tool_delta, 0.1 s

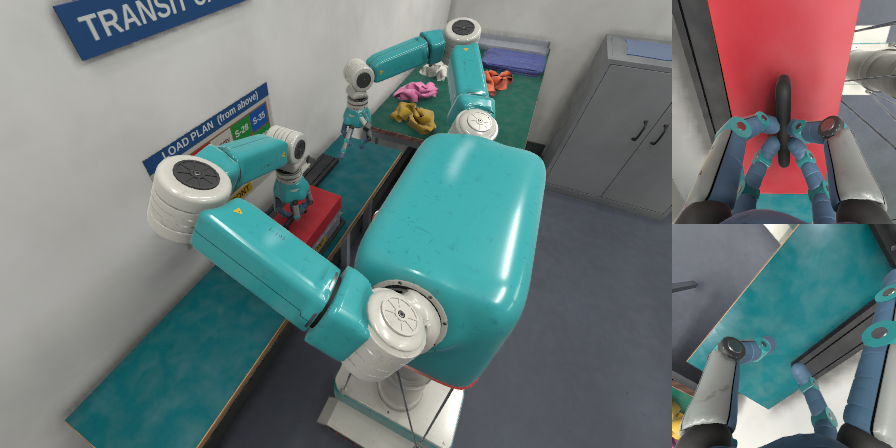R 54 585 906, 0 100 0, -88 0 48, 26, tips 0 -19 124, 96 0 108, 0 20 123, -96 0 109. L -117 598 608, -2 100 6, 96 0 28, 12, tips 0 12 121, 14 0 122, 0 -14 122, -13 0 121. Base. Camera 744, -1 73 69, 100 2 0

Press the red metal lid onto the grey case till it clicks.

R500500500500500500501t500500500i499500500m500500500r501500501 L502499502499498500488t500477484i462499464m501537466r536499467 B500500500
